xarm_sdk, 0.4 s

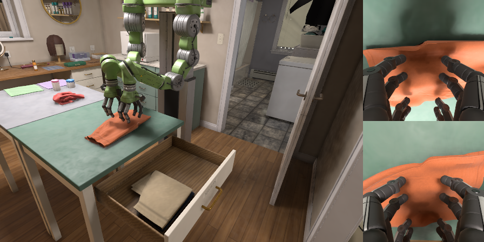R 458 7 197, 0 3 -100, -100 -6 0, 60, tips 18 -38 147, 18 38 147, -18 38 147, -18 -38 147. L 452 120 197, 0 -2 -100, 100 6 0, 61, tips 18 38 146, 18 -39 147, -18 -39 146, -18 39 147. Base. Camera 1090 839 653, -75 -48 -45, -56 83 5
right.set_servo_cartesian([457.9, 7.1, 197.1, 180.0, 1.8, -86.7])
right.set_gripper_position(407)
right.move_thumb(18.4, -38.3, 146.7)
right.move_index(18.4, 38.1, 146.9)
right.move_middle(-18.4, 38.4, 146.7)
right.move_ring(-18.4, -38.4, 146.7)
left.set_servo_cartesian([451.6, 120.0, 197.3, -179.9, 1.3, 93.2])
left.set_gripper_position(411)
left.move_thumb(18.5, 38.4, 146.4)
left.move_index(18.4, -38.6, 147.0)
left.move_middle(-18.4, -38.6, 146.4)
left.move_ring(-18.4, 38.7, 146.8)
base.move(0.0, 0.0, 0.0)

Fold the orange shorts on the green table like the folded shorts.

right.set_servo_cartesian([457.5, 6.0, 193.7, 180.0, 1.8, -86.7])
right.set_gripper_position(404)
right.move_thumb(18.4, -38.0, 146.7)
right.move_index(18.4, 38.5, 147.0)
right.move_middle(-18.4, 38.5, 146.7)
right.move_ring(-18.4, -38.6, 146.7)
left.set_servo_cartesian([451.4, 121.2, 193.8, -179.9, 1.3, 93.1])
left.set_gripper_position(408)
left.move_thumb(18.5, 38.2, 146.4)
left.move_index(18.4, -38.3, 147.0)
left.move_middle(-18.4, -38.2, 146.3)
left.move_ring(-18.4, 38.3, 146.8)
